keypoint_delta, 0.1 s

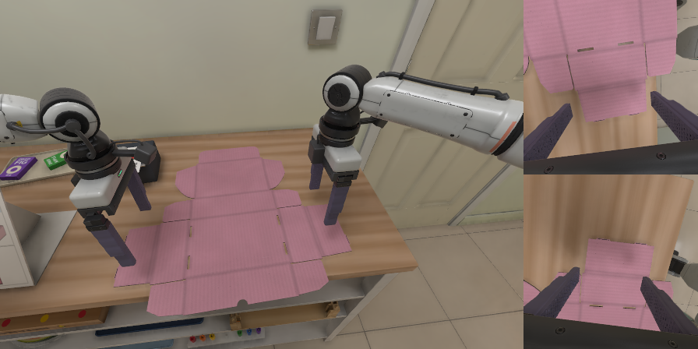R 139 422 339, 1 100 -8, 13 -8 -99, 100. L -262 426 264, 1 100 -9, 15 -9 -99, 128. Base. Head 6 45. Camera 503, 0 70 71, 100 0 0

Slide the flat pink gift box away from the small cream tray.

R499541503498500500501500500 L498537502501501501501500502
